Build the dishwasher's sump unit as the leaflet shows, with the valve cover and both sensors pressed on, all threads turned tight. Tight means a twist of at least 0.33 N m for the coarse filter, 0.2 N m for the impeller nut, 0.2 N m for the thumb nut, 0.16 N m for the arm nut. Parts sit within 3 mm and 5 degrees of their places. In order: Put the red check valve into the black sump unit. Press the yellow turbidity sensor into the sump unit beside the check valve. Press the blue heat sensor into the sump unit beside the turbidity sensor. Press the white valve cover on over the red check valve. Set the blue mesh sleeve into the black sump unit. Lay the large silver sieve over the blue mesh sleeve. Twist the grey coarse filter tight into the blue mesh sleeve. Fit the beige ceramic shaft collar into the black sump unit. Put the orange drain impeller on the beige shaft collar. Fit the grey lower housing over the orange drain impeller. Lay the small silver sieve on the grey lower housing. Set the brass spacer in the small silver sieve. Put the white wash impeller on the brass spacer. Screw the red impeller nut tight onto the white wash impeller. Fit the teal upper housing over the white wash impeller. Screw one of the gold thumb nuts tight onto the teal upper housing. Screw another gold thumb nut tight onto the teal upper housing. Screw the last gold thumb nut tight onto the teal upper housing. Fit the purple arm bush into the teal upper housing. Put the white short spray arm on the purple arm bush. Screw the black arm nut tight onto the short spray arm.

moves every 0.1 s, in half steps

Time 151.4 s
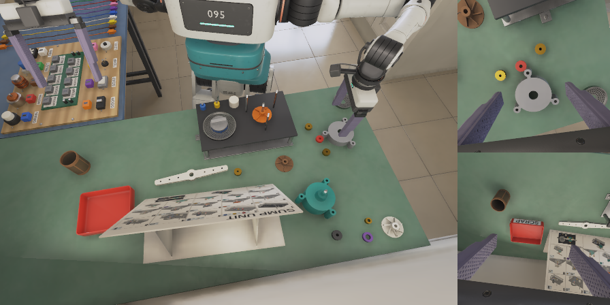C564 R398615358505588452599500512128e360591447 L588671363500600501501499600110e631613423

L541544493499486499500
L527540496499492499500
L514530497
L504516499
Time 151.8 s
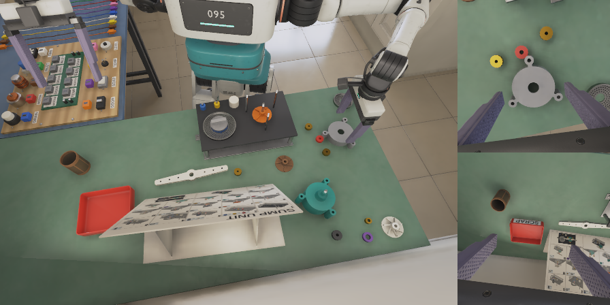C564 R398615358505588452599500512128e360591447 L594679362500600501494499600107e631612427

hold
L500500500
hold
L500502500
L500516500
